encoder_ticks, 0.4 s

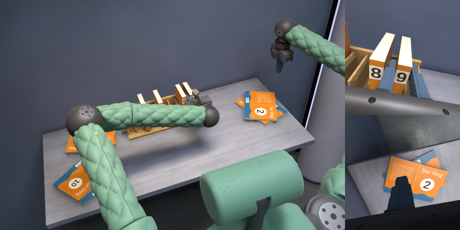R joints 111 63 -99 85 98 -101 -68, 809 -567 181, 0 0 -100, -100 0 0, 0. L joints 109 13 -112 108 23 -85 -69, 840 -137 138, 98 0 -21, 0 -100 -1, 24. Torso joints 453. Base. Camera -277 253 1067, 73 -19 -66, -32 -95 -8
3316,2766,922,3013,3163,901,1271,0,3286,2200,778,3277,2313,1085,1258,24,453,0,0,2048

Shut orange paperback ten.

3319,2759,918,3065,3178,911,1363,0,3294,2203,787,3318,2323,1049,1265,24,453,0,0,2048
